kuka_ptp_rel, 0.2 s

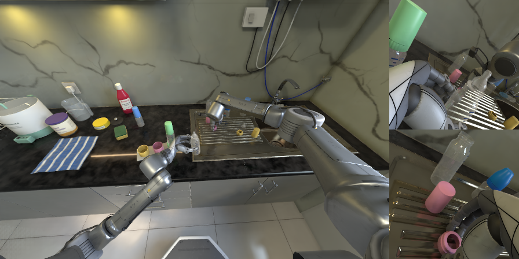R joints 69 35 -70 68 -138 70 -101, 762 -147 871, 0 1 -100, 91 -42 0, 32, tips 14 25 134, 26 73 136, 7 73 135, -11 44 71. L joints 8 22 -41 121 2 -37 99, 550 -15 956, 19 -93 -31, -98 -20 0, 33, tips 15 -26 133, 25 -75 135, 7 -77 135, -11 -75 131. Torso joints 765. Camera 137 -2 1466, 71 -2 -70, -3 -100 0

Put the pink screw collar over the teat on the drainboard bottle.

R: PTP_REL {A1 0.98, A2 1.36, A3 -0.22, A4 3.82, A5 0.77, A6 1.78, A7 0.04}
R: GRIP(14.8)
R: SET_thumb({thumb_x 3.2, thumb_y 21.6, thumb_z -11.8})
R: SET_index({index_x -1.6, index_y -12.2, index_z -4.9})
R: SET_middle({middle_x -0.6, middle_y -10.8, middle_z -5.8})
R: SET_ring({ring_x 0.0, ring_y 0.0, ring_z -1.0})
L: PTP_REL {A1 -0.05, A2 0.00, A3 -0.01, A4 0.07, A5 -0.05, A6 -0.02, A7 0.00}
L: GRIP(18.4)
